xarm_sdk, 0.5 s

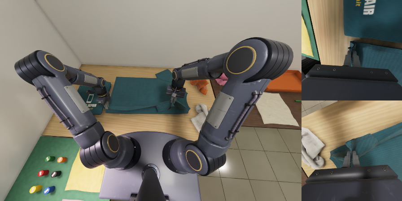R 392 -132 926, -19 0 -98, 24 97 -4, 5. L 370 362 827, -31 1 -95, 95 -1 -31, 5. Base. Head 3 60. Camera 40 4 1544, 49 2 -87, 5 -100 0
right.set_servo_cartesian([391.8, -132.2, 926.4, -177.5, -10.7, 165.8])
right.set_gripper_position(38)
left.set_servo_cartesian([369.9, 362.2, 827.4, -161.8, -0.1, 89.1])
left.set_gripper_position(35)
base.move(0.0, 0.0, 0.0)
head.move(2.9, 60.3)

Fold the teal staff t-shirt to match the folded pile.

right.set_servo_cartesian([352.3, -133.7, 927.2, -178.0, -7.3, 162.0])
right.set_gripper_position(53)
left.set_servo_cartesian([354.2, 362.5, 827.0, -166.1, 0.2, 89.1])
left.set_gripper_position(51)
head.move(3.1, 60.3)
